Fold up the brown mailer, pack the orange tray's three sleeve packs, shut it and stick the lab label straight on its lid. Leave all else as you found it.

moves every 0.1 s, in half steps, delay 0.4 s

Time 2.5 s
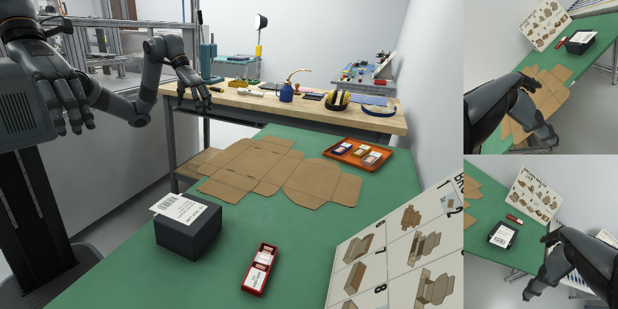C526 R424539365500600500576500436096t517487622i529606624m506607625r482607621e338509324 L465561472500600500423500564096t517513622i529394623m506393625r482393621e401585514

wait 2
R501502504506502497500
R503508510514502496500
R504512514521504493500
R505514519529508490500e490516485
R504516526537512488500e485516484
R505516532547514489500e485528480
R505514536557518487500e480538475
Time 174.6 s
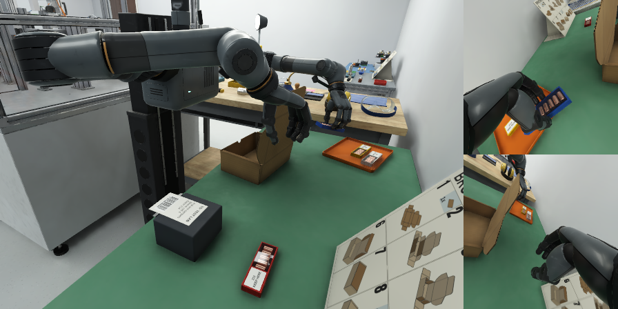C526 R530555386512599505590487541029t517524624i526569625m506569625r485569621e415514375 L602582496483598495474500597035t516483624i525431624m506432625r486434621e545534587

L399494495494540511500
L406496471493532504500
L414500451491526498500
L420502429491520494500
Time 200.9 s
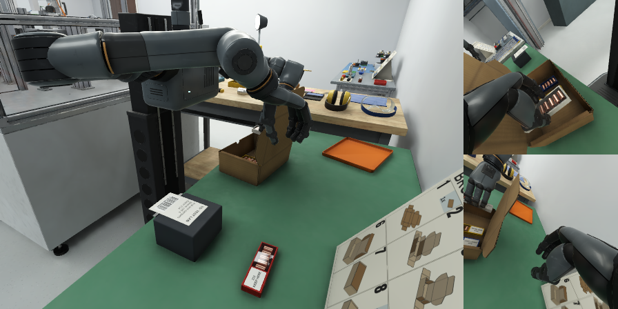C526 R530555386512599505590487541029t517524624i526569625m506569625r485569621e415514375 L536581470501600504559496581035t517478624i526426624m506428625r486432621e551542574

hold
L502500500
L502502502
hold
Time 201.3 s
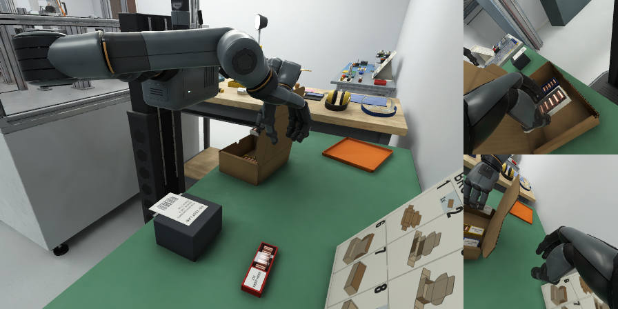C526 R530555386512599505590487541029t517524624i526569625m506569625r485569621e415514375 L535581469502600503560497580035t517478624i526426624m506428625r486432621e551543573

L500500500
hold
hold
L498528500
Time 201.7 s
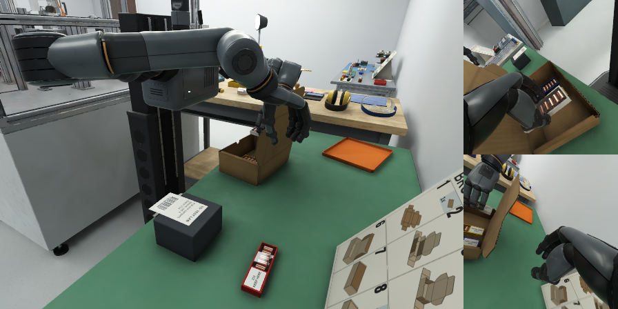C526 R530555386512599505590487541029t517524624i526569625m506569625r485569621e415514375 L535581469502600503560497580035t517478624i526426624m506428625r486432621e551543573

L496560499
L496574501
L498574500
L500568500
L498556500
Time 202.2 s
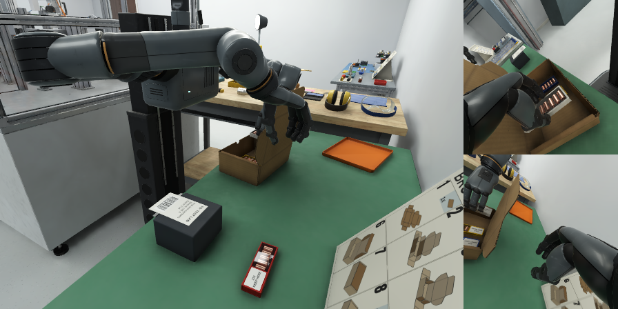C526 R530555386512599505590487541029t517524624i526569625m506569625r485569621e415514375 L535586469501600503560497580035t517478624i526426624m506428625r486432621e551544573

L498540500
L498526500t501490498i500503499m500506498
L500516502t500497499i500499500m500501500
Lt499500500i500498501m500497502r500498501
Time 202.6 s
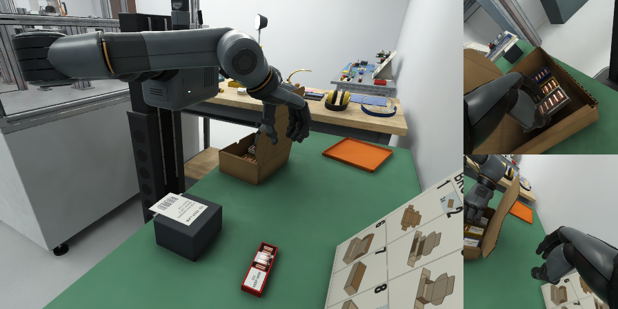C526 R530555386512599505590487541029t517524624i526569625m506569625r485569621e415514375 L535602469501600503560497580035t517478624i526426624m506428625r486432621e548550573

Lt499501500i500497501m500496502r500497501
Lt499501500i500497500m500496501r500495501
Lt500501500i500496500m500495501r499494501
Lt500504500i500496500m500493500r499491501
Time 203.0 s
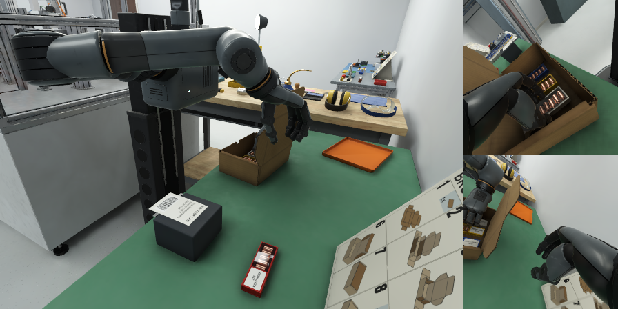C526 R530555386512599505590487541029t517524624i526569625m506569625r485569621e415514375 L534605468502600501560498580035t518480624i526427624m506430623r486434620e547552573

Lt500505500i500498500m500492500r499487501
Lt500503500m500492501r499492500
Lt500501500m500493501r500497500
Lm500494501
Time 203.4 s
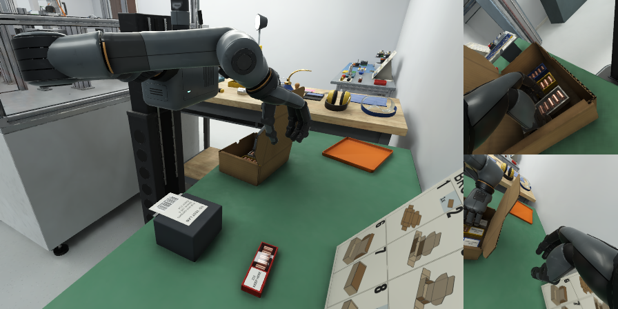C526 R530555386512599505590487541029t517524624i526569625m506569625r485569621e415514375 L534605468502600501560498580040t517482624i526423624m506428624r485430621e547553574

hold
hold
Lt500499500
Lm500497501
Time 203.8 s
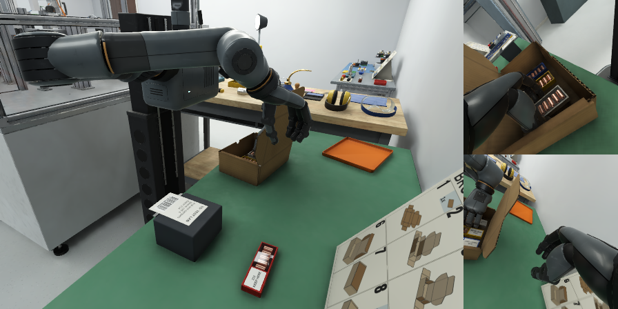C526 R530555386512599505590487541029t517524624i526569625m506569625r485569621e415514375 L534606468502600502560498580046t517485624i526422624m506422624r485421621e547553574

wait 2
L500490500m500498501
L500474500
L500448500m500502500
L500428502t500502500i500498501m500501500r500498500
L500410500i500498500m500501499e520456498
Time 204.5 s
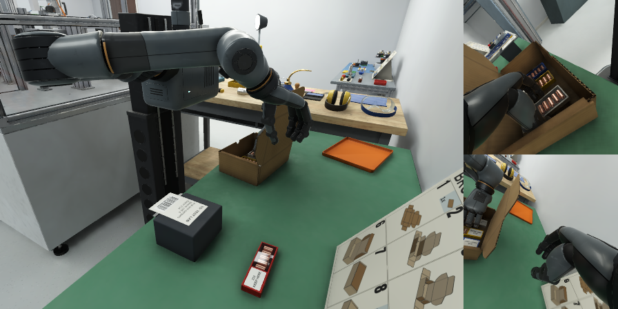C526 R530555386512599505590487541029t517524624i526569625m506569625r485569621e415514375 L535606468502600502560498580047t517484624i526422624m506421624r485422621e547553574

L500402500
L502404500
L500414500
L500430500
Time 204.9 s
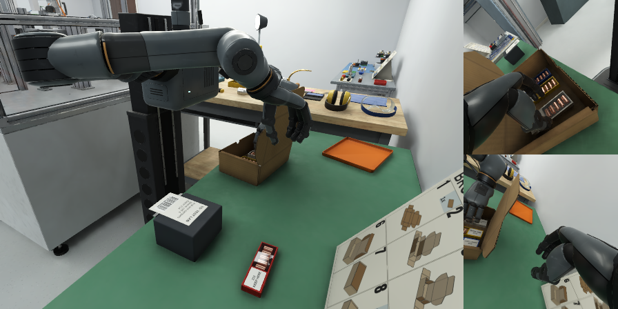C526 R530555386512599505590487541029t517524624i526569625m506569625r485569621e415514375 L535596468502600503560497580047t517484624i526421625m506420625r485421621e549549574

L500452502
L502474500
L500492500
hold
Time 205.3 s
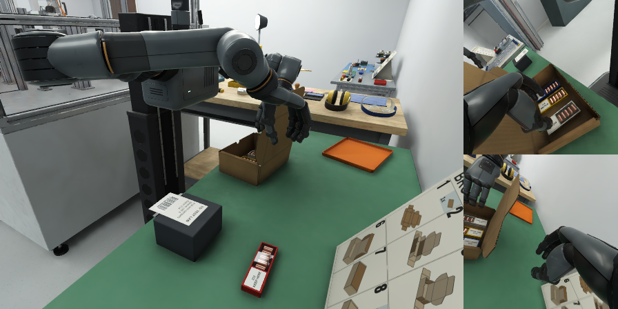C526 R530555386512599505590487541029t517524624i526569625m506569625r485569621e415514375 L534575468502600502560497580049t517486624i527420624m506420624r484420621e553539573

hold
B499500500
B493500499
L500500500 B481500496
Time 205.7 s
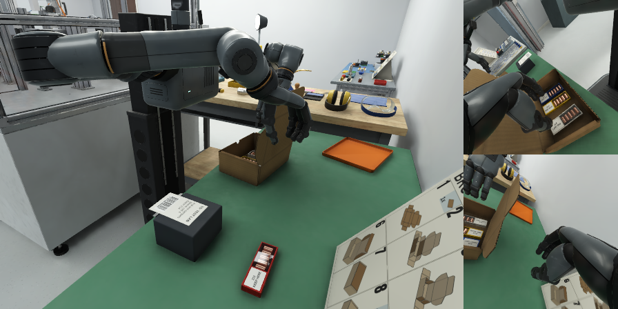C526 R530555386512599505590487541029t517524624i526569625m506569625r485569621e415514375 L534568469502600503560497580049t517486624i527420624m506420624r484420621e554537572

B467500494
B456500492
B447500491
B441501489
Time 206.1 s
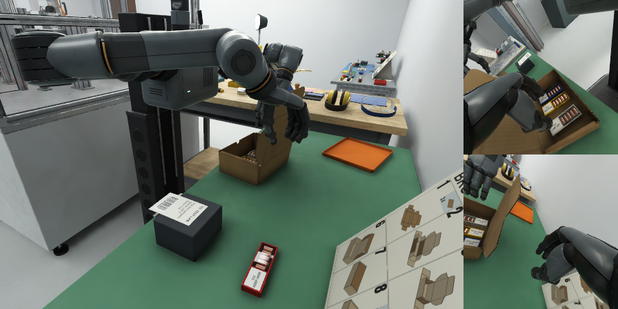C526 R529555387511599505590488541029t517524624i526569625m506569625r485569621e414514376 L533568469501600503560497580049t517486624i527420624m506420624r484420621e553537572

B440501489
B441501490
B447500492
B453500493
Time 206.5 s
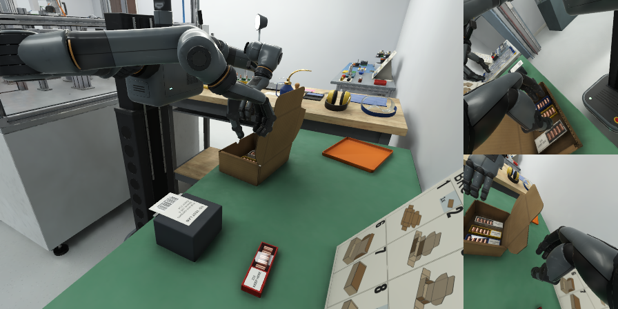C526 R507555395512599504591487539029t517524624i526569625m506569625r485569621e395514385 L514568477502600503562497578049t517486624i527420624m506420624r484420621e538537579

B464500494
B478500495
B491500498
hold
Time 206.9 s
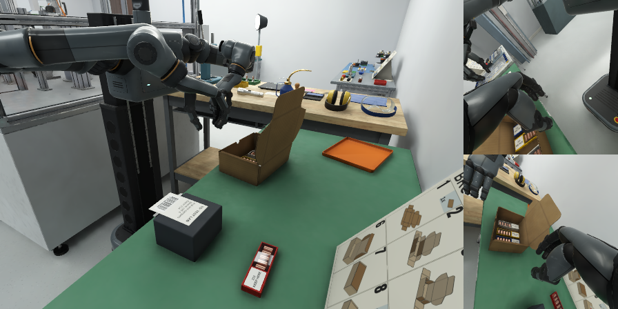C526 R482554406512599504592487536029t517524624i526569625m506569625r485569621e369514400 L491568488502600503564497577049t517486624i527420624m506420624r484420621e519537588

hold
hold
hold
hold
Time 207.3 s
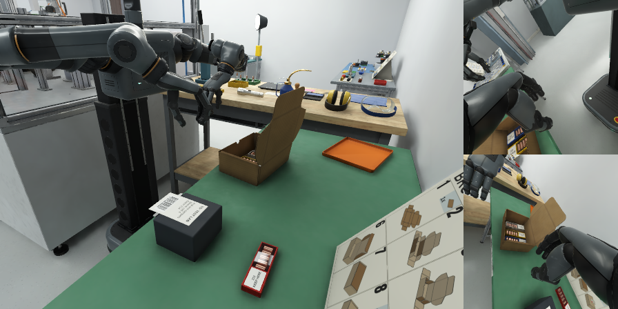C526 R473554410513599504593487535029t517524624i526569625m506569625r485569621e358514406 L483568491502600502565497576049t517486624i527420624m506420624r484420621e510537593

hold
hold
hold
hold
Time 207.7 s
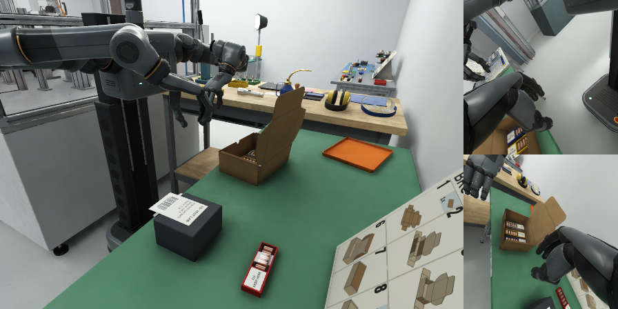C526 R474555409512599504593487535029t517524624i526569625m506569625r485569621e358514406 L484568491502600503565497576049t517486624i527420624m506420624r484420621e510537593

E498500
E483493
E458481
E436472
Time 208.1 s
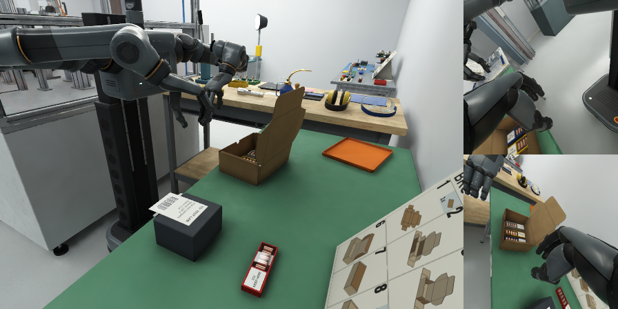C526 R474555409512599504593487535029t517524624i526569625m506569625r485569621e358514406 L484568491502600503565497576049t517486624i527420624m506420624r484420621e510537593

E433470
E452479
hold
hold
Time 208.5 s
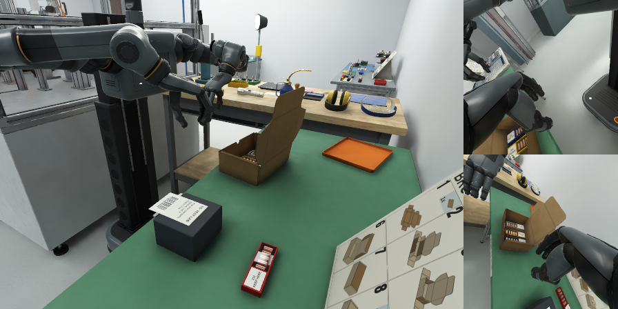C526 R474555409512599504593487535029t517524624i526569625m506569625r485569621e358514406 L484568491502600503565497576049t517486624i527420624m506420624r484420621e510537593

hold
hold
hold
hold
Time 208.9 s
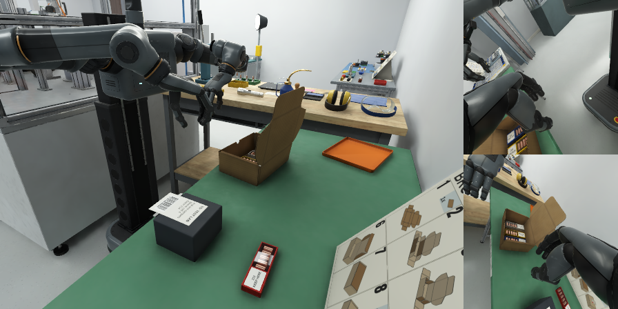C526 R474555409512599504593487535029t517524624i526569625m506569625r485569621e358514406 L484568491502600503565497576049t517486624i527420624m506420624r484420621e510537593

R521486525501504497500t500499500i500501500m500502500r500502500 L530500509498484508500
R544474548501506494500t500498500i500502500m500503500r500503500 L564500520496468519500i500501500
R564464568500508493500t500497500i500503500m500504500r500503500 L592502530493456526500
R574456580500510493500m500502500 L607504535491448530500t500499500r500501500
R578454585502510492500t500496500i500504500m500503500r500503500 L612504536490446533500m500501500
R577456581501512490500t500498500i500502500r500502500 L610502536493446533500m500499500
